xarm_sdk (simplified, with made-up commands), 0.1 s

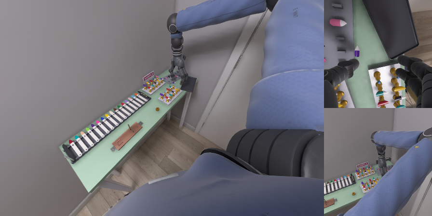R 719 -445 65, -17 -4 -98, -95 -25 18, 80, tips 0 -52 177, 15 50 178, -15 50 178. Base. Camera 126 -39 571, 58 -27 -77, -42 -91 0
arm.set_servo_cartesian([719.1, -445.2, 64.7, 169.9, 0.3, -75.4])
arm.set_gripper_position(445)
arm.move_thumb(0.0, -51.8, 176.5)
arm.move_index(15.2, 50.5, 178.1)
arm.move_middle(-15.2, 50.4, 177.8)
base.move(0.0, 0.0, 0.0)

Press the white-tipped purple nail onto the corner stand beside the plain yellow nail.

arm.set_servo_cartesian([723.9, -446.2, 68.8, 171.6, 0.2, -75.8])
arm.set_gripper_position(380)
arm.move_thumb(0.0, -42.8, 169.5)
arm.move_index(15.2, 41.5, 170.1)
arm.move_middle(-15.2, 41.4, 169.8)
